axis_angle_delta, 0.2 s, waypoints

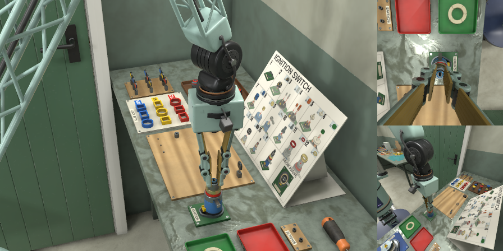R 597 265 125, 0 0 -100, -99 13 0, 17. Base. Camera 267 -676 938, 23 80 -55, 96 -28 -2

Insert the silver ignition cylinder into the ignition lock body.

position: 0.0 0.0 0.0; rotation: -0.66 -0.74 -0.09 0.1; gripper: 3.2
